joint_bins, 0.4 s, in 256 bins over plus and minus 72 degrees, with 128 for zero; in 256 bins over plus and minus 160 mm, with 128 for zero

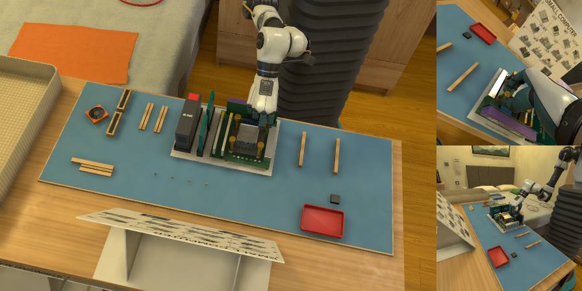R joints 2 13 114 1 -81 21, 443 -311 98, 0 1 -100, 96 -29 0, 9, tips 14 35 124, 24 59 125, 6 58 125, -10 41 57, -21 39 52. Torso joints 454. Base. Camera 1174 -599 1113, -54 12 -83, 14 99 5

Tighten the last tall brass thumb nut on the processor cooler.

142 107 105 75 109 187 0 128 128 128 128 128 128 128 128 128 128 129 128 128 129 127 128 128 128 128
